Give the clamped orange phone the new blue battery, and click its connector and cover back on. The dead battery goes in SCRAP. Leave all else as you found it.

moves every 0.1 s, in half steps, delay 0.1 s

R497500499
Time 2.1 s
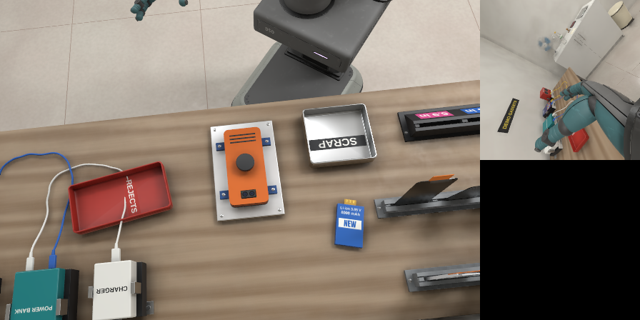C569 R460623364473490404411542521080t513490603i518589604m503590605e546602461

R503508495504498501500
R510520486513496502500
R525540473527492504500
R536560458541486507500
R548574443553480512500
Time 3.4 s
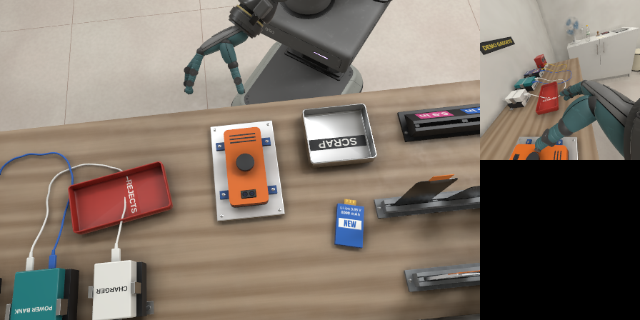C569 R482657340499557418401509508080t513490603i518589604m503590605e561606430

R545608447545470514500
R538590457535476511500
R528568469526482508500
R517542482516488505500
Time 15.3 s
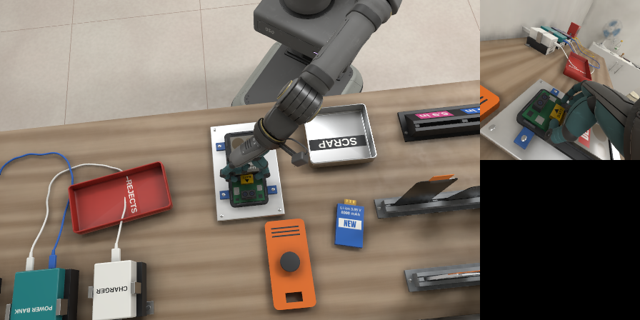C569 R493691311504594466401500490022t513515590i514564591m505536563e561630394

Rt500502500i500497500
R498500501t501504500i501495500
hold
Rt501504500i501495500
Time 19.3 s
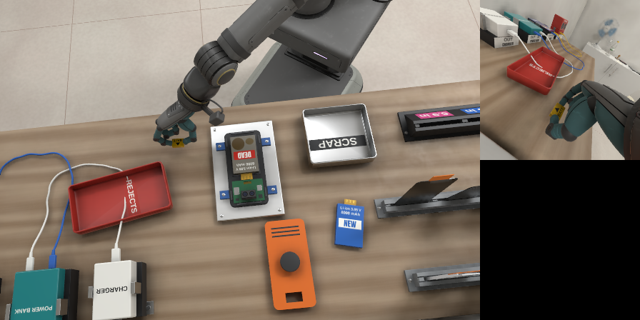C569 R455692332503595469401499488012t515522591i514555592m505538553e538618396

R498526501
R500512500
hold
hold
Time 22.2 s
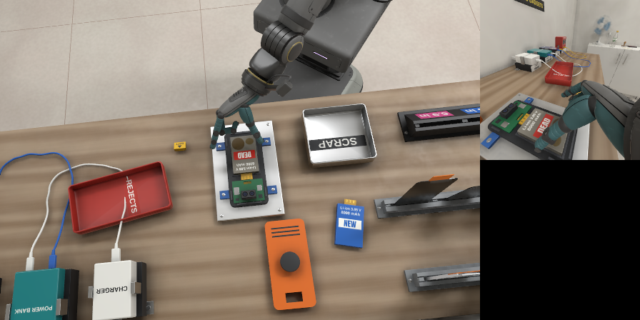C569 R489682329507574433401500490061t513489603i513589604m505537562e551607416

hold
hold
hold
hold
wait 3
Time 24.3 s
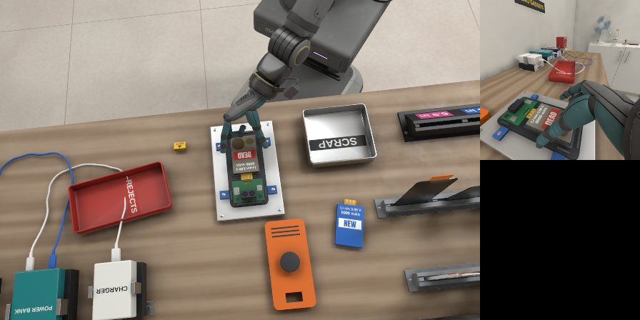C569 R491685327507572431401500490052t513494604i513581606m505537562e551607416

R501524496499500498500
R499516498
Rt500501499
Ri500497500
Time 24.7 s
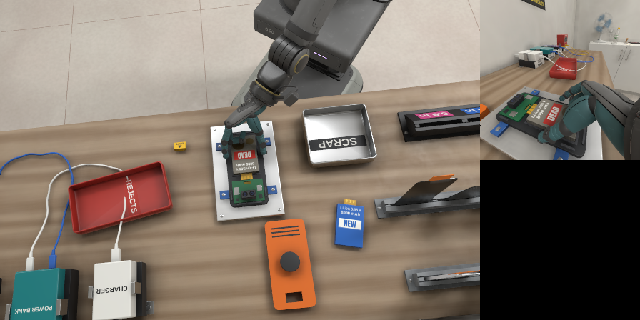C569 R491689326507572431401500490047t513498605i512579605m505537562e549608413

Rt500506501i501492501m500500499
R498500501t499504500i500496500m501500500
Rt500509500i500493500m500500501
Rt500509499i500492499m500500501
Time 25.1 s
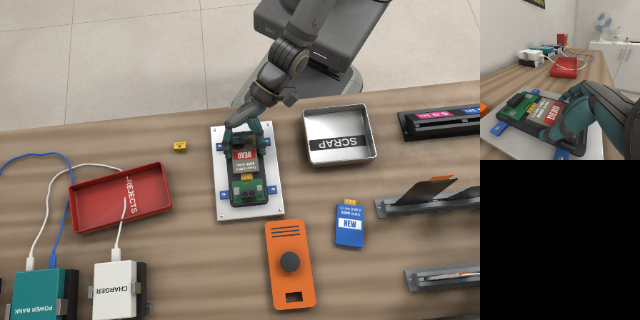C569 R491689326507572431401500490040t513502605i513573606m505537562e549608413

Rt500509500i500497500
Rt500499500
Rt500505500i500492500m500500498
Rt501512499i501485498m500500497
Rt501514499i502484498
Rt501516498i502482497m500500497
Rt501517498m500500497
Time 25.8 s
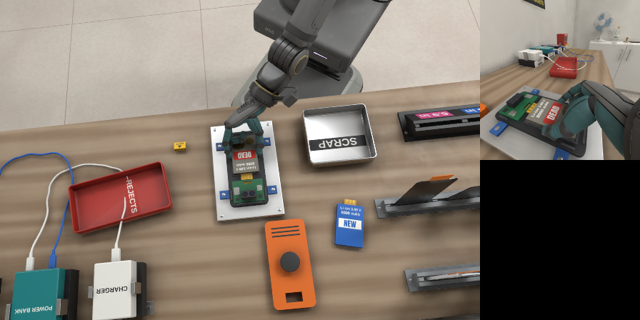C569 R491689326507572431401500490032t513508605i513569605m505537559e549608413

hold
Rm500500497
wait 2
Rm500500498
R498500501e490496501
Re477490506
Rm500501498e465486508
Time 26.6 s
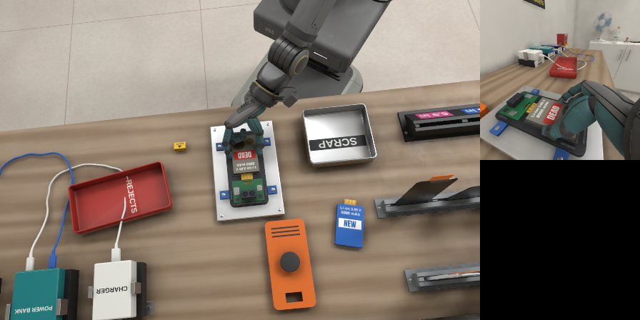C569 R491689326507572431401500490032t513508605i513569605m505537555e548608413

Re457486510
Re455486511
Re453488512
R498492501e463488515
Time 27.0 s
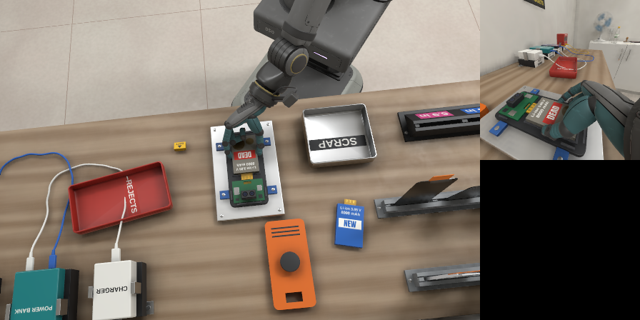C569 R491689326507572431401500490033t513508605i513569605m505538553e540605414

R498482501e482490517
R501466502e501490523
R507450502501502502500e515488533
R528450507501506502500e524488540
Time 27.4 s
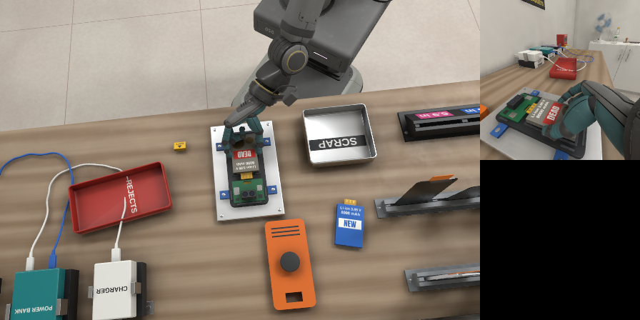C569 R491686326507572431401500490033t513508605i513569605m505538553e539603418

R561462513500510500500e531490542
R594480523500516500500e529490543
R622492528500520500500
R634502533500522500500
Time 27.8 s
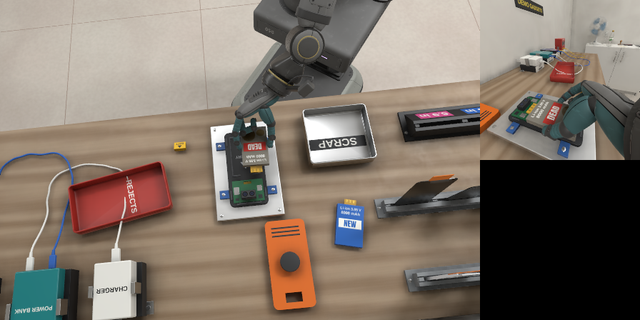C569 R501680328502572430400499496033t513508605i513569605m505538553e543602425

R641504537502524499500e542504524
R643504536502524499500e557510519
R641504535500524500500e570516514
R631504532500522500500e572522512
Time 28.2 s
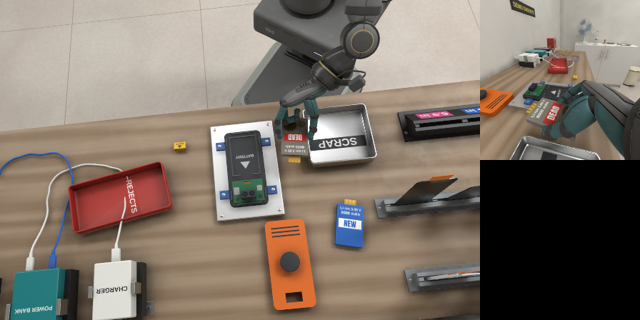C569 R521681333495572431400499507033t513508605i513569605m505538553e548602428

R613506527499518498500e564522508
R585510520499514498500
R551518512
R525520506
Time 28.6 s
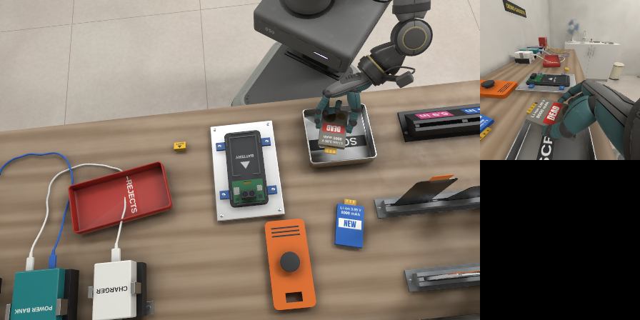C569 R539682337487572431402499518033t513508605i513569605m505538553e559605429

R510514503500502500500
hold
R498502501
hold
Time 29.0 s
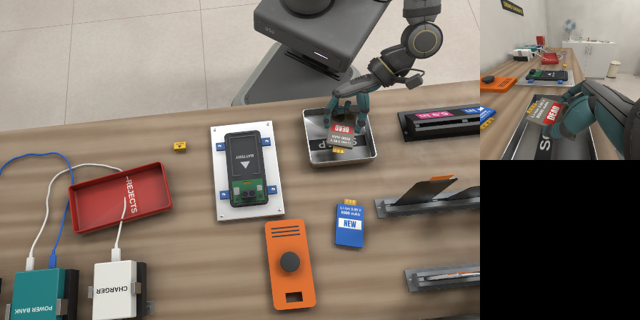C569 R543685338486572432402499520033t513508605i513569605m505538553e562607429

hold
R496512499
R493524498499502498500t503517498i501483498
R493536498
R496540499
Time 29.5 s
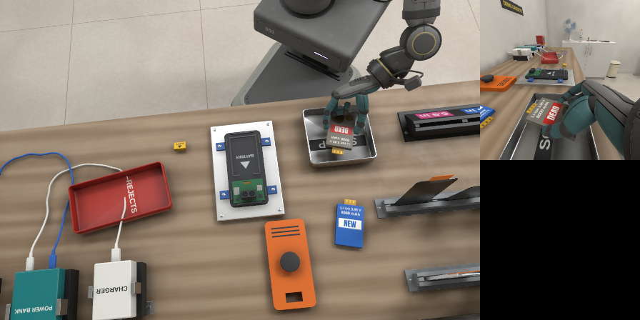C569 R543686338486571432402500520033t513508605i513569605m505538553e563608428

R496536501499500498500
R496528501
hold
hold
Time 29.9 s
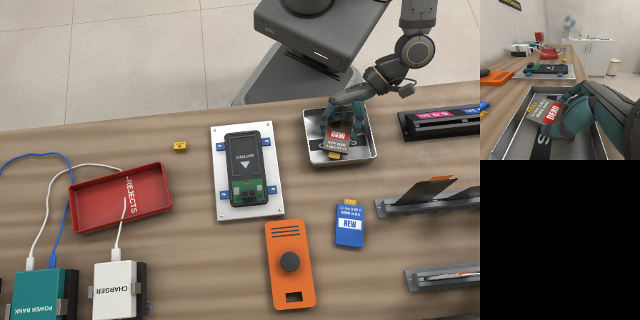C569 R542693338486571431402500521033t514508605i512569605m505538553e568611426

Rt500517498
hold
hold
Rt500508499i501491499
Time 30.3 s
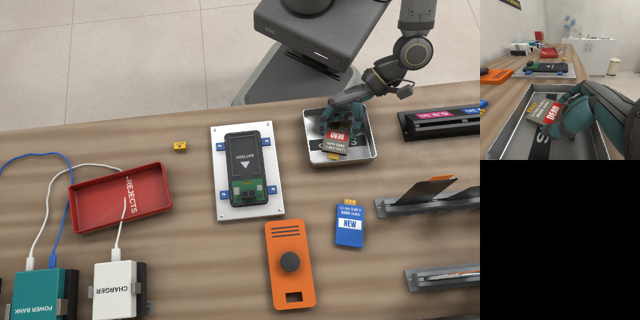C569 R542693338486571431402501521033t514508605i512569605m505538553e568611426

Rt501500500i500499500
Rt501499500i500501500
Rt501499500i500502500
Rt500498500i500502500
R497498499t500498500i500503500
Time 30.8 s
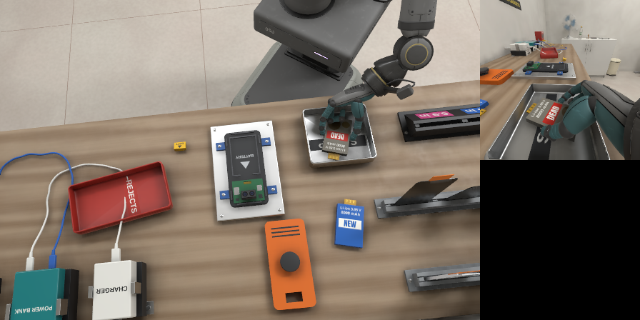C569 R542693338486571431402501521036t514506604i512571605m505538553e568611426

Rt500492500i500509500m500499503
Rt499494500i500508500m500500505
Rm500500505
Rm500500505
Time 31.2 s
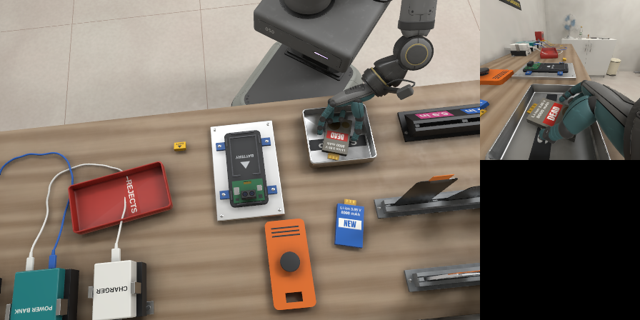C569 R542693338486571431402501521045t514500605i512578605m505537555e568611426

R498488501m500500504
R498468501m500499504
R499444496500496500500
R496428489500492500500
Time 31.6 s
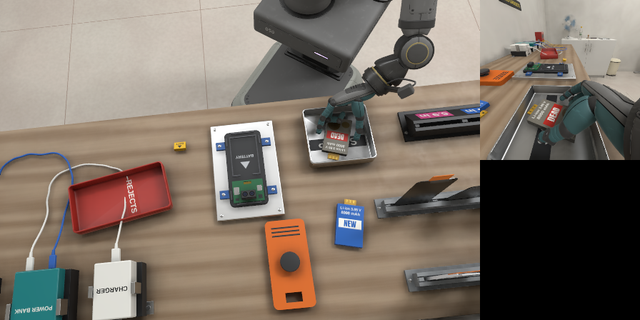C569 R542691338486571431402501520047t513499604i512580605m505537561e567610427

R497428465500476500500
R495444436498454501500
R494460407496434499500e459484493
R494472388494420500500
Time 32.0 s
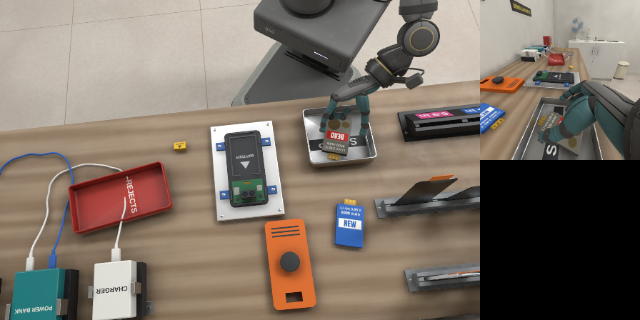C569 R543681333494571430400501509047t513499604i512580605m505536562e559605429

R495476379494412500500
R494480377493412498500
R494482382497412497500
R495484386500410500500
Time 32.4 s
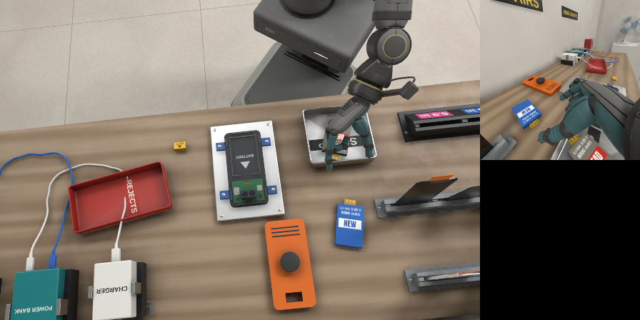C569 R543676314525569432406500465047t513499604i512580605m505536562e557606424

R497482391504408505500
R499484403508408512500
R499490422515410518500
R498498444518414528500
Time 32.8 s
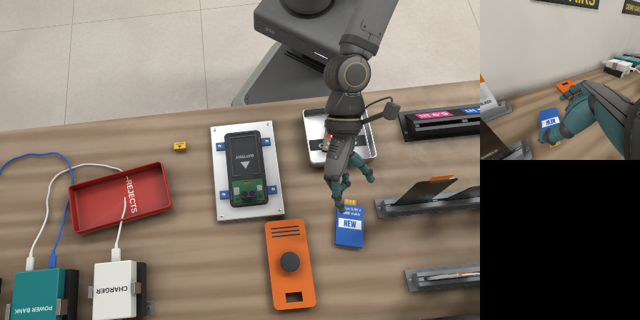C569 R544673295555572457438499421047t513499604i512580605m505536562e561619404

R498504463519418538500
R498508475515422545500
R501508483510424549500
R502508487505426551500
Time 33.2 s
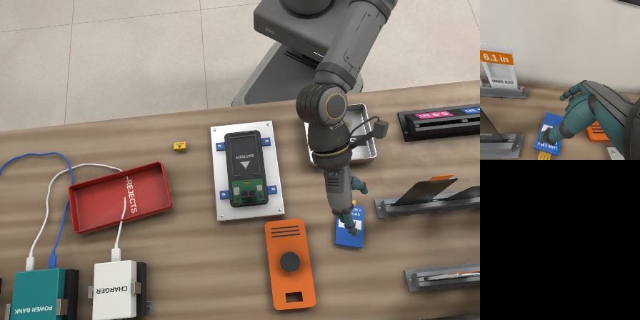C569 R544674290553584486475499403047t513499604i512580605m505536562e555626394

R505508490501426552500
R506508492495426553500
R506508492488426553500
R506508494483426550500
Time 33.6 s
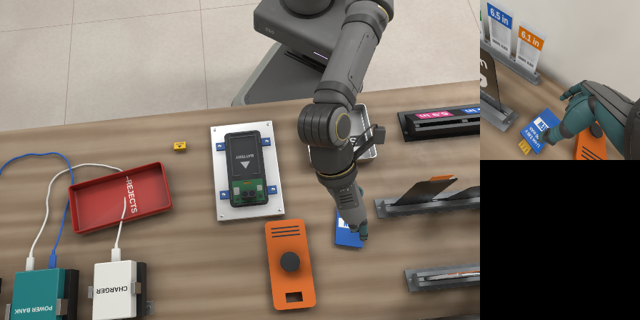C569 R544676289527596504516500401047t513499604i512580605m505536562e548634387

R504508494478424548500
R504508494474424543500
R503508497471422539500
R501508497467422534500
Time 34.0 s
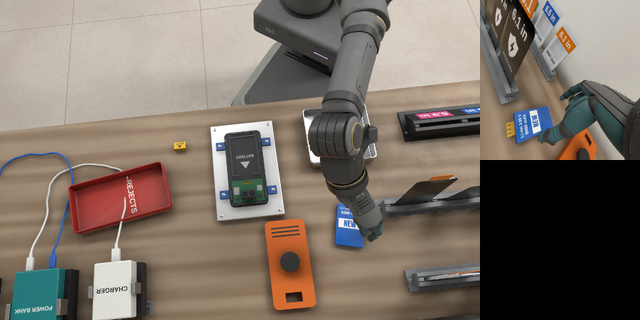C569 R544677287497600497560499420047t513499604i512580605m505536562e544638384

R501510497465420529500
R499512496463418523500
R499514496464420519500
R497522497467424513500
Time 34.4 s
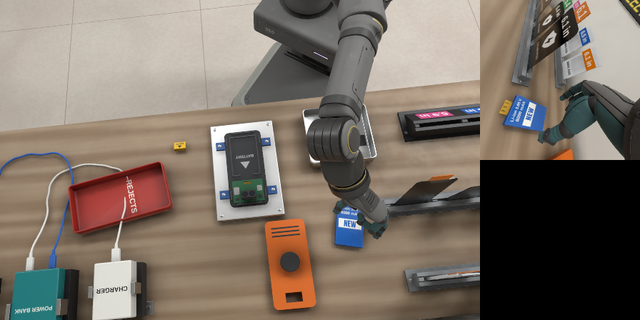C569 R544679286487597477586499448047t513499604i512580605m505536562e544638384

R497530499472438510500e482526485
R497538499483458506500e490530489
R498534501
R498524501
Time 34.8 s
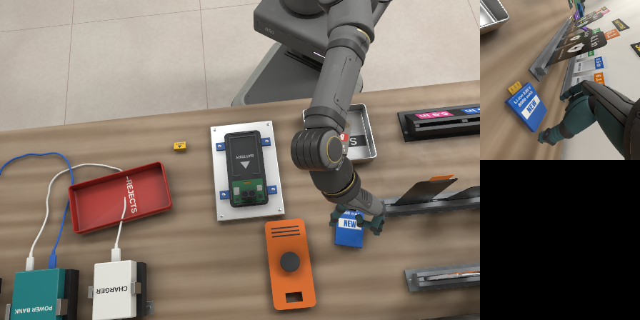C569 R544683285493591458598500483047t513499604i512580605m505536562e540641382

hold
hold
hold
hold
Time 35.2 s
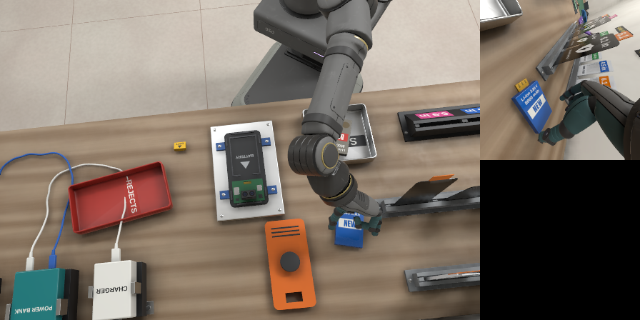C569 R544686285494590457599500486047t513499604i512580605m505536562e540643381

R501510510497500499500
R502520518
R504530524
R503534522
R501534516
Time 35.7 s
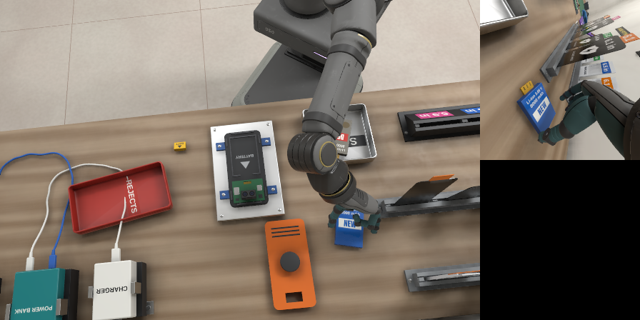C569 R545689287495590456599499486047t513499604i512580605m505536562e544641382

R501528510
R497518505
R499510503
hold
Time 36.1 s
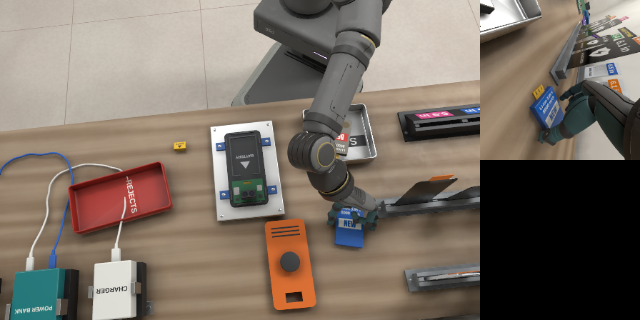C569 R545694289495590456599499486047t513499604i512580605m505536562e546640383

Rt500503500i501497500
Rt500509500i501492500
Rt500512500i500488500
Rt500512500i500489500
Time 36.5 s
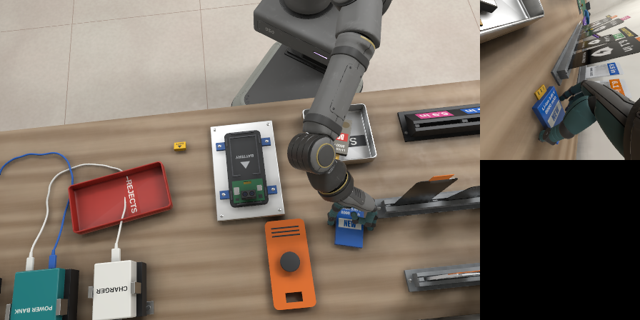C569 R545695289495590456599499486042t513501604i513577605m505536562e546640383

Rt500503500i500497500
Rt501511499i501490499m500500498
Rt501518498i501482498m500500497
Rt501519498
Rt501521497i502479497m500500497
Rm500500497
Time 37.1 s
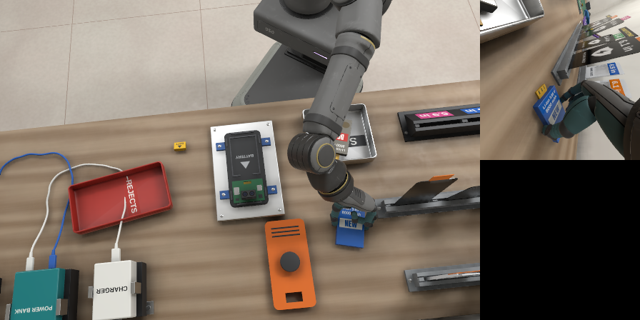C569 R545695289494590456599499486032t513508604i513569605m505537559e546640383

hold
Rm500500497
hold
hold
R498476501m500500498
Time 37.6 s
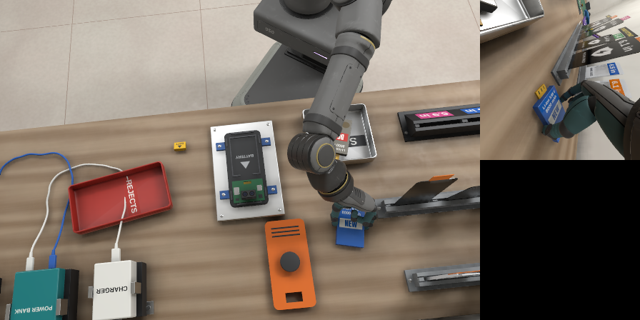C569 R545695289495590456599499486031t513509604i514569605m505537555e546640383

R496456501
R491436505498510501500
R485430511500524500500m500501499
R474446522501548502500
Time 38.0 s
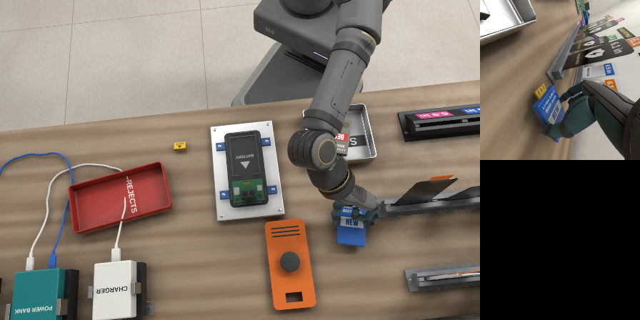C569 R545690289494590456599499485031t513509604i514569605m505537554e546639384

R459466529501568502500
R449486536500582500500
R443494538500590500500
R441496539500592500500
